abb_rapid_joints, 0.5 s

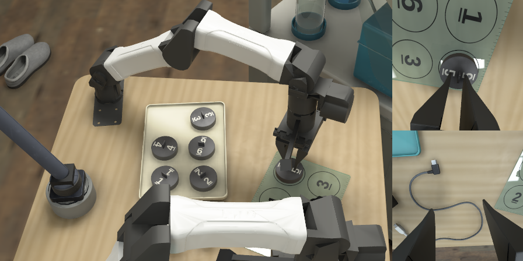R joints 0 30 69 85 89 1, 401 -294 846, -7 2 -100, 1 100 2, 75. L joints 28 55 43 81 89 89, 473 32 764, 0 -2 -100, -88 48 -1, 20. Camera 325 -704 1828, -4 62 -78, 100 -3 -7
T_ROB_R: MoveAbsJ [0.2,29.5,69.2,85.1,88.8,0.9], vmax, fine, tool0;
T_ROB_R: g_MoveTo 75.0;
T_ROB_L: MoveAbsJ [27.5,55.4,43.0,81.0,89.1,89.1], vmax, fine, tool0;
T_ROB_L: g_MoveTo 20.0;

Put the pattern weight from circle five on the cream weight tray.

T_ROB_L: MoveAbsJ [27.6,55.3,42.2,83.1,89.0,89.1], vmax, fine, tool0;
T_ROB_L: g_MoveTo 0.0;
